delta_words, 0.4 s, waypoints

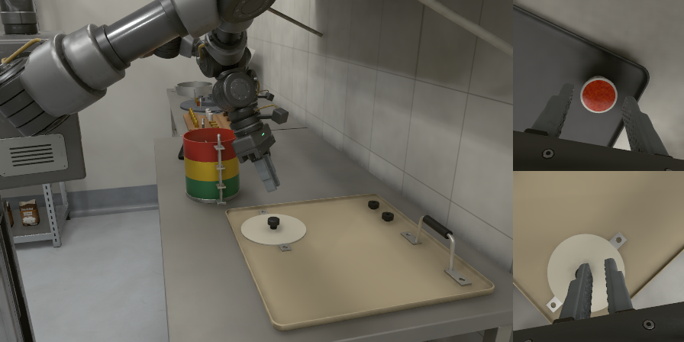R 32 349 870, 38 92 -13, -32 0 -95, 16. L -7 428 1489, 17 99 4, 24 0 -97, 54. Base. Camera 484, 0 35 94, 100 0 0

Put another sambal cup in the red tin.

R right 0 L right 1 down 23 near 2 tipaway 0 open 1 B500500500
